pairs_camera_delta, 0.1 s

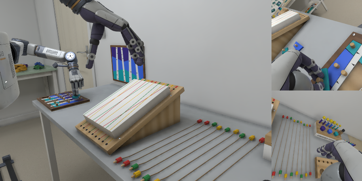R -52 -69 511, 5 96 27, 97 -11 22, 96, tips 15 -12 123, 21 106 124, 4 106 125, -13 107 122, -28 104 102. L -365 15 1281, 7 96 27, -38 -22 90, 6, tips 15 -35 124, 24 -55 126, 6 -57 126, -10 -41 64, -22 -40 58. Base. Camera 397, -5 -96 -27

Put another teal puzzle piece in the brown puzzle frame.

R: position x=+0 y=-1 z=+0 rotation rx=-0.1 ry=+0.0 rz=+0.0 | L: position x=-73 y=+2 z=+6 rotation rx=+0.8 ry=+24.1 rz=+6.7 grip=-3 thumb thumb_x=+0 thumb_y=-2 thumb_z=-1 index index_x=-1 index_y=+1 index_z=-1 middle middle_x=+0 middle_y=+1 middle_z=-1 ring ring_x=+0 ring_y=+0 ring_z=+0 little little_x=+0 little_y=+0 little_z=+0 | base forward=+0 left=+0 turn_left=+0.0
